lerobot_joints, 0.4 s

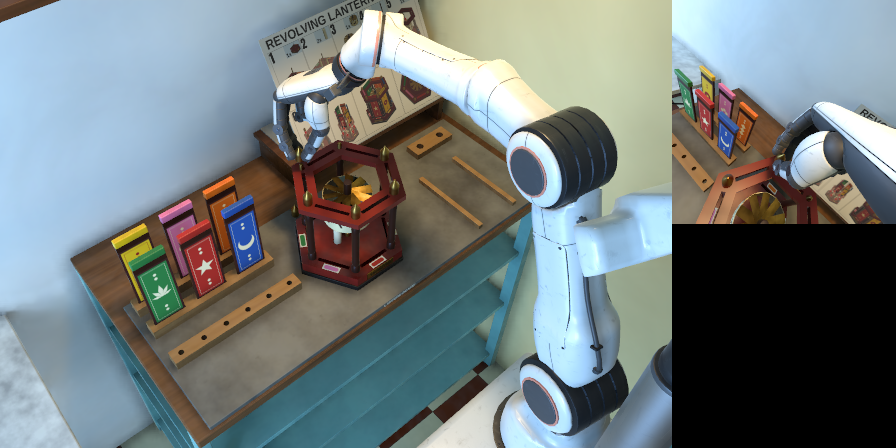R joints 11 16 89 16 58 -55, 697 0 256, -7 17 -98, 96 29 -2, 6, tips 21 53 175, 35 79 178, 8 81 177, -14 58 84, -28 53 79. Torso joints 483. Base. Camera -92 539 1129, 52 -41 -75, -64 -77 -2
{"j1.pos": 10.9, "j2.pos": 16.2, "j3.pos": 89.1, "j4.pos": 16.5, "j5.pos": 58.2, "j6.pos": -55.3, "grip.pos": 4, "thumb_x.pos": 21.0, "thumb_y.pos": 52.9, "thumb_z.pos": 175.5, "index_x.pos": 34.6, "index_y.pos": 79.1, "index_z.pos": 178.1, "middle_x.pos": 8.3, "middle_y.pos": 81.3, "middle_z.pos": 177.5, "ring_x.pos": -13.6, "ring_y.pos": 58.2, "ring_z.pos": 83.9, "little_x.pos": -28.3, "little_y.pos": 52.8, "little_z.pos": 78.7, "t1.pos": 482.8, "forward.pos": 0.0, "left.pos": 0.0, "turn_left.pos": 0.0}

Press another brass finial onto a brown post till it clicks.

{"j1.pos": 10.7, "j2.pos": 15.4, "j3.pos": 90.4, "j4.pos": 16.3, "j5.pos": 56.6, "j6.pos": -53.9, "grip.pos": 0, "thumb_x.pos": 23.4, "thumb_y.pos": 71.5, "thumb_z.pos": 169.1, "index_x.pos": 31.2, "index_y.pos": 67.9, "index_z.pos": 173.6, "middle_x.pos": 8.0, "middle_y.pos": 71.3, "middle_z.pos": 173.1, "ring_x.pos": -13.9, "ring_y.pos": 58.4, "ring_z.pos": 83.8, "little_x.pos": -27.0, "little_y.pos": 52.7, "little_z.pos": 79.2, "t1.pos": 482.9, "forward.pos": 0.0, "left.pos": 0.0, "turn_left.pos": 0.0}
